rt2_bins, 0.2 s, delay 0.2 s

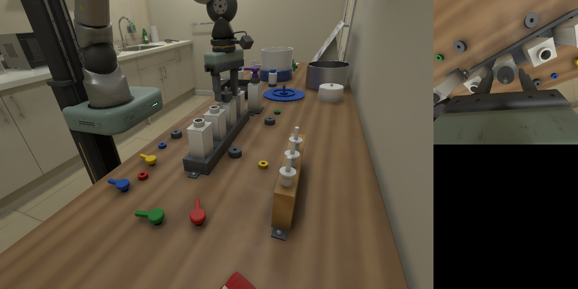R 496 11 131, 1 0 -100, -42 -91 0, 56. Base. Camera 727 -604 330, -36 80 -49, 93 37 -7

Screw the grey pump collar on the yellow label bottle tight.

0 128 128 128 128 128 153 188 128 128 128
